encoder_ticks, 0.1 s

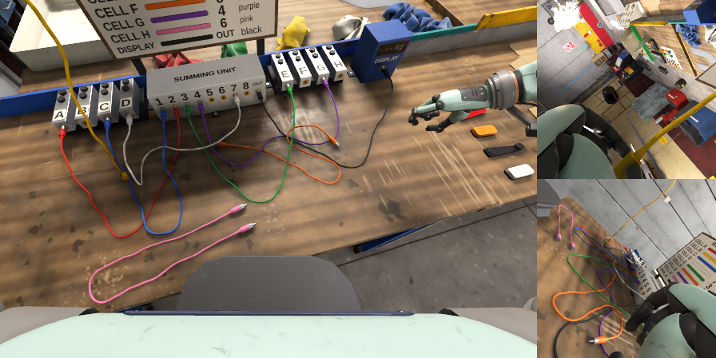R joints 39 87 -41 96 164 -73 -62, 430 -319 144, 4 29 -96, 14 95 29, 14, tips 14 21 91, 14 58 92, 5 36 62. L joints 128 89 -44 97 124 -89 -28, 384 266 722, 97 20 -17, -20 98 0, 2, tips 16 -28 90, 16 -48 91, 6 -37 53. Torso joints 269. Base. Head 0 57. Camera 110 1 527, 46 0 -89, 0 -100 0
2487,3041,1580,3143,3915,1214,1348,14,14,21,91,14,58,92,5,36,62,3505,3059,1548,3149,3461,1032,1729,2,16,-28,90,16,-48,91,6,-37,53,269,0,0,2048,2049,2700

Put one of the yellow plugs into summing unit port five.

2487,3041,1580,3144,3915,1215,1348,14,14,21,91,14,58,92,5,37,61,3490,3009,1520,3213,3397,1061,1829,0,16,-46,80,20,-29,76,6,-37,53,269,0,0,2048,2049,2699
